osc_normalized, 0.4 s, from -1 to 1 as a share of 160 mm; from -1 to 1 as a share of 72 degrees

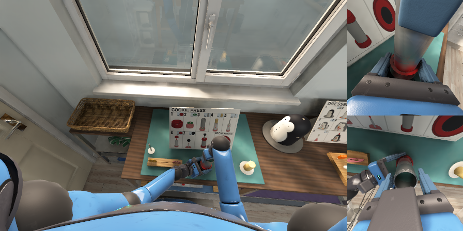R 390 -177 141, 7 0 -100, 33 -94 3, 68. L 389 -178 31, 39 -84 -37, -91 -43 0, 71. Base. Camera 103 5 932, 58 4 -81, 7 -100 0

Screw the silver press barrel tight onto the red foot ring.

[-0.001, -0.004, -0.004, -0.009, 0.040, 0.642, -0.44, 0.000, 0.000, 0.000, 0.000, 0.000, 0.000, -0.30, 0.000, 0.000, 0.000]
